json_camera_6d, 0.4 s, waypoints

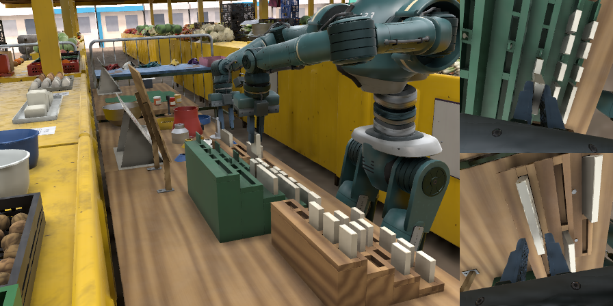R -10 -101 1628, 10 99 13, 95 -13 28, 25. L 68 -42 1187, 0 90 44, 95 -13 27, 11. Base. Camera 516, -5 -96 -29
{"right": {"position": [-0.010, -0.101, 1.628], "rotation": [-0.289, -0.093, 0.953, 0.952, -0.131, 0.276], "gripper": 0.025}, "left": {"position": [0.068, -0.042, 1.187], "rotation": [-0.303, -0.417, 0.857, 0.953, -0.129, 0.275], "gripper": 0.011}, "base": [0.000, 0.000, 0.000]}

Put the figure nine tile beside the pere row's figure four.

{"right": {"position": [-0.010, -0.102, 1.627], "rotation": [-0.287, -0.089, 0.954, 0.952, -0.135, 0.274], "gripper": 0.025}, "left": {"position": [0.047, -0.038, 1.265], "rotation": [-0.306, -0.426, 0.852, 0.952, -0.128, 0.278], "gripper": 0.000}, "base": [-0.001, 0.000, 0.000]}
